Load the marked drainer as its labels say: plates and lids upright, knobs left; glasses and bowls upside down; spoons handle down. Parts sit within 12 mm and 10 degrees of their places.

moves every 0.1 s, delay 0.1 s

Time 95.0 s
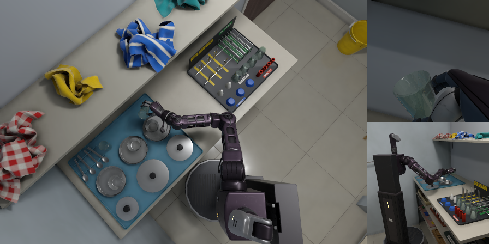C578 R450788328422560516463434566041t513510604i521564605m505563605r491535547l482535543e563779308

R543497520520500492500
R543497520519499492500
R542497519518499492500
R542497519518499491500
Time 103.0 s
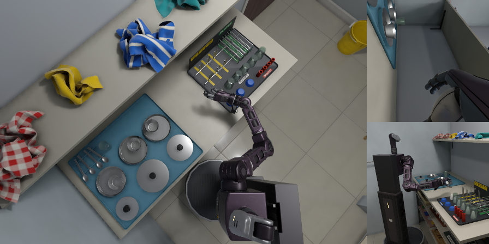C578 R541794355445553564419447474062t512502604i520577605m505577605r492534555l482533550e607786273

R455501484483502511500
R455500484483502510500
R455500483483501509500
R455501483482501508500e493496517
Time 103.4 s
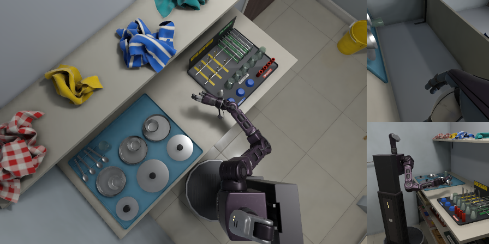C578 R524795348438558553428432491062t512502604i520577605m505577605r492534555l482533550e605787275

R454501483482501508500e492492523
R453500482481501508500e492485530
R454500482481500507500
R454500481481500506500
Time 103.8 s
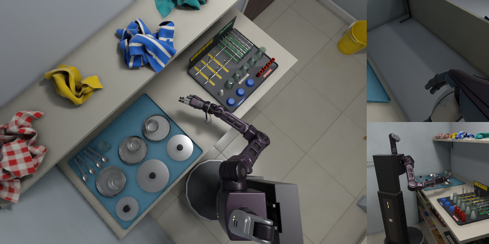C578 R505795341432562539436424510062t512502604i520577605m505577605r492534555l482533550e602783284

R453501481481500505500
R452501480481500505500
R452500480481499504500
R452500480481498504500
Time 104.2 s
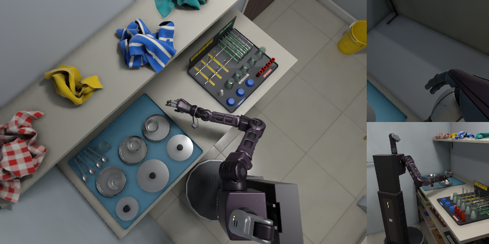C578 R487796333427565522442424531062t512502604i520577605m505577605r492534555l482533550e594774300

R452501479481498503500
R451501479480498502500
R450500478480498501500e453492520
R450501477480497500500e452493516
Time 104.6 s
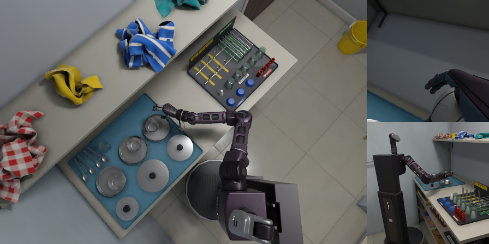C578 R465796324423564500445434551062t512502604i520577605m505577605r492534555l482533550e577772309

R450501476480497500500e450495511
R450502475480497499500e450497506
R450502475481496498500e450498502
R450502475481496497500
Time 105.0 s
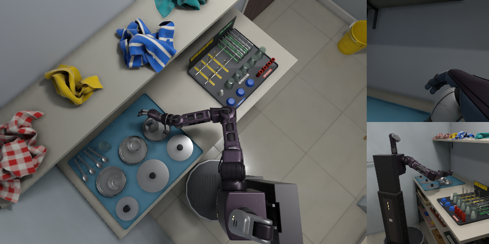C578 R445797314424561480443451566062t512502604i520577605m505577605r492534555l482533550e557771314

R449502474481496497500
R448503472481495496500
R448504471481495495500
R451503472482496494500
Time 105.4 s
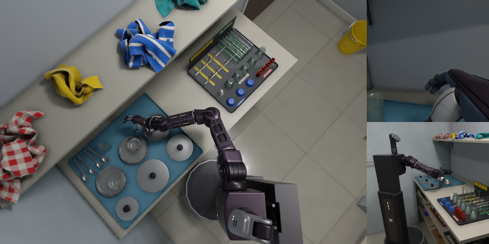C578 R425799304428557460437472573062t512502604i520577605m505577605r492534555l482533550e537771311

R455503473484496493500
R463502478487497494500
R472501484491498496500
R484500490494499497500
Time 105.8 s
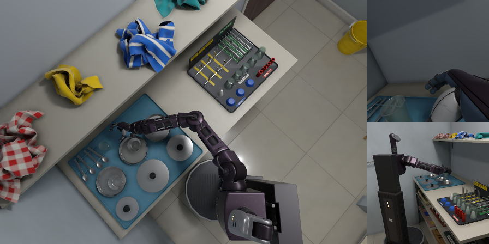C578 R409800294435552445433493574062t512502604i520577605m505577605r492534555l482533550e517766305

R494499495498499499500
hold
R501499498
hold
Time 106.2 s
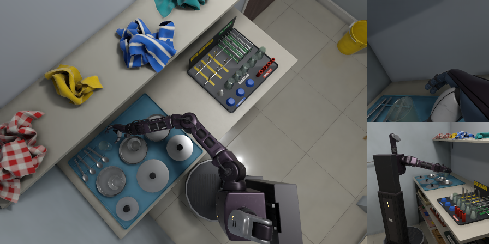C578 R403800291437550441431500573062t512502604i520577605m505577605r492534555l482533550e511763303

hold
hold
R502499498
R503499498
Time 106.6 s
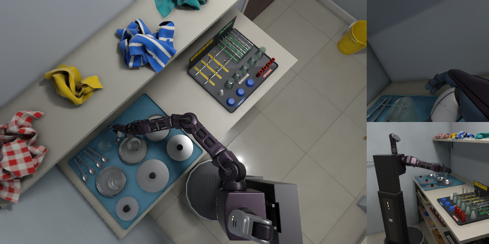C578 R402800291437550441431500573062t512502604i520577605m505577605r492534555l482533550e511763303

R503499499
hold
hold
hold
